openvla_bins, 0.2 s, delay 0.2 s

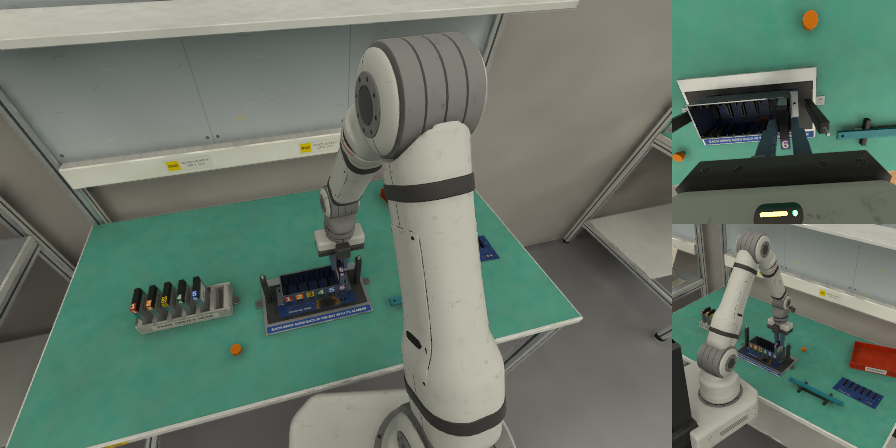R 8 103 808, 0 69 72, 97 -18 16, 19. Base. Camera 775, 0 -68 -73

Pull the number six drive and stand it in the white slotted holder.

128 128 128 128 128 128 0 128 128 128
